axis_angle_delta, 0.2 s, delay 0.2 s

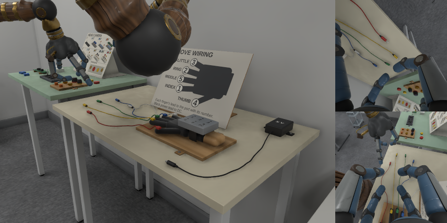R 624 119 287, -19 73 -66, 81 -26 -53, 56, tips 0 -38 178, 38 0 179, 0 38 179, -38 0 179. L 538 388 154, 32 10 -94, -95 4 -32, 21, tips 0 20 163, 146 0 158, 0 -20 163, -146 0 158. Base. Camera 88 -667 373, 65 69 -33, 73 -69 0

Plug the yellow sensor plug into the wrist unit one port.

right position: 0.1 0.0 -0.1; rotation: 0.36 0.93 0.06 0.1; gripper: 5.6; index: 0.0 0.0 0.0; middle: 0.0 0.0 0.0; ring: 0.0 0.0 0.0
left position: 3.4 2.1 -0.7; rotation: -0.29 0.96 -0.02 12.6; gripper: 2.1; thumb: 0.0 0.0 0.0; index: 0.0 0.0 0.0; middle: 0.0 0.0 0.0; ring: 0.0 0.0 0.0
base: 0.0 0.0 0.0
